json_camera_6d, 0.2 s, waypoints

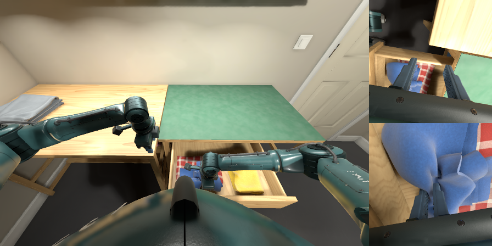R 95 288 605, 0 68 73, 1 -73 68, 10. L -138 89 522, -1 61 79, 1 -79 61, 48. Base. Head 0 45. Camera 1316, 0 -71 -71
{"right": {"position": [0.095, 0.288, 0.605], "rotation": [-1.000, -0.014, 0.006, 0.014, -0.731, 0.682], "gripper": 0.010}, "left": {"position": [-0.138, 0.089, 0.522], "rotation": [-1.000, -0.010, 0.001, 0.008, -0.794, 0.608], "gripper": 0.048}, "base": [0.000, 0.000, 0.000], "head": [0.001, 0.787]}

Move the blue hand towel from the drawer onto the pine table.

{"right": {"position": [0.095, 0.286, 0.604], "rotation": [-1.000, -0.014, 0.006, 0.014, -0.737, 0.676], "gripper": 0.001}, "left": {"position": [-0.138, 0.089, 0.522], "rotation": [-1.000, -0.010, 0.001, 0.008, -0.793, 0.609], "gripper": 0.048}, "base": [0.000, 0.000, 0.000], "head": [0.002, 0.786]}
